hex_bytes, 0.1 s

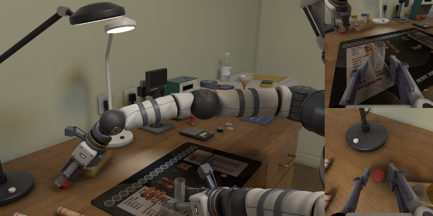R -282 437 759, -65 76 11, 16 0 99, 46. L 54 438 637, -45 47 76, 86 0 51, 55. Camera 474, 0 29 96, 100 0 0

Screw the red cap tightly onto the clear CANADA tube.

7E480181E8008008009E28268008428008008008B2
